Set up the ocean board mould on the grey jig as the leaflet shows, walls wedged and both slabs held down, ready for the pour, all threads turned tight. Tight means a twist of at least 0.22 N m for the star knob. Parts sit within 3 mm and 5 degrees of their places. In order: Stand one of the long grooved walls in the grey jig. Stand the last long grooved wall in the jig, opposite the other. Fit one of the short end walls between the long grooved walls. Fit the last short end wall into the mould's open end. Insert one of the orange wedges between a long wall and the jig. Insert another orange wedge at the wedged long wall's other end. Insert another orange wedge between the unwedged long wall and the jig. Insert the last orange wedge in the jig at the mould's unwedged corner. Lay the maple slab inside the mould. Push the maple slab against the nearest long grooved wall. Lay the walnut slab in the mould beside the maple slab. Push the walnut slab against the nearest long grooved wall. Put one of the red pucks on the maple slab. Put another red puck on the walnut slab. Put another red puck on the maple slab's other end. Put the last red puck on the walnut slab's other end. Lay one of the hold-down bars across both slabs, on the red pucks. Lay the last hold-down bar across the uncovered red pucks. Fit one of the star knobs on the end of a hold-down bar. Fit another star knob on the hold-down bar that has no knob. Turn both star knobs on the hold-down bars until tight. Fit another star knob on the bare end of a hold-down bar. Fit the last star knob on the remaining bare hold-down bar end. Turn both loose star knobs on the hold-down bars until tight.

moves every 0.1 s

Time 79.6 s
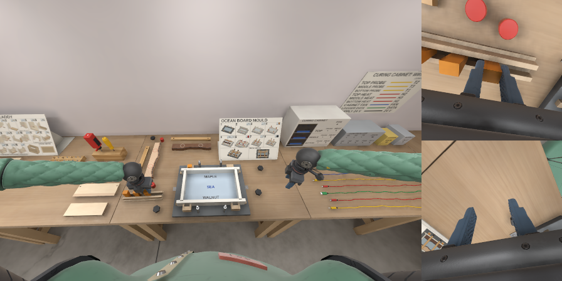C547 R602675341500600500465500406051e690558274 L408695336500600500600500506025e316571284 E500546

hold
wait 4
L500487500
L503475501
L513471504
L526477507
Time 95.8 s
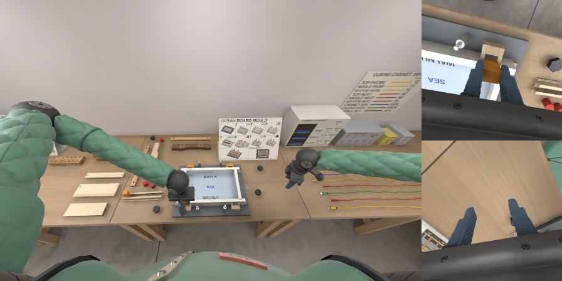C547 R602675341500600500465500406051e689558273 L467679315500600500400500497025e357570338 E500546

L499509499e496516494
L498507500500500500500e496514494
L498506502e498510496
L499506502
L500506502
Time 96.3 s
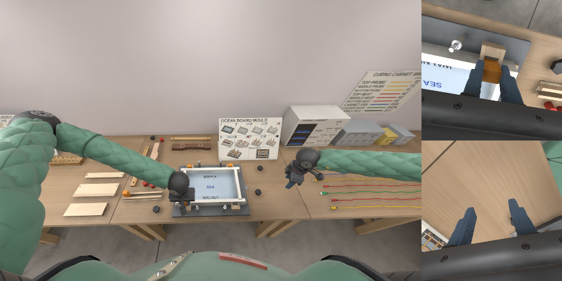C547 R602675341500600500465500406051e689558273 L467683316500600500400500496025e355576335 E500546

L500507501
L499510500
L499514499
L498520499
L498523500
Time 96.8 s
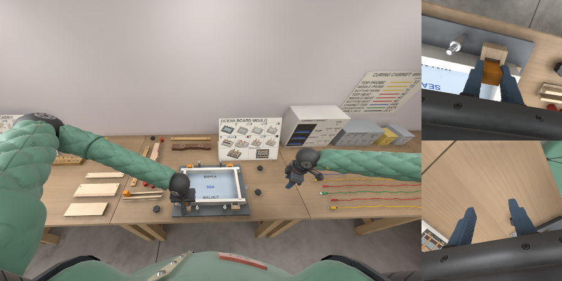C546 R602675342500600500465500406051e689558274 L467687317500600501400500496025e355579336 E500546

L498521500
L498523500
hold
hold
hold
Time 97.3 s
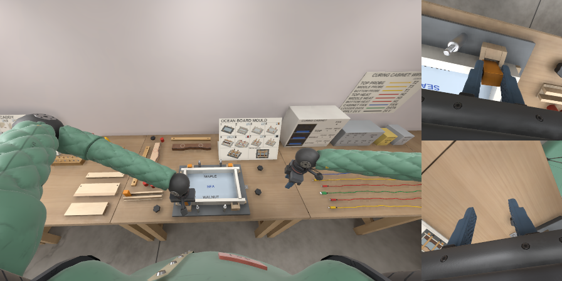C546 R602676342500600500465500406051e689559276 L467687318500600501400501497027e355579336 E500546

hold
L500512500
L500503500
L500499499
L498498499
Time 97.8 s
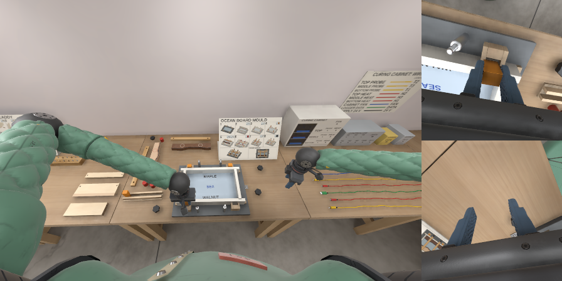C546 R602675342500600500465500406051e689558274 L467686317500600500400500497025e355578336 E500546

hold
L498498498
L498498498
hold
hold
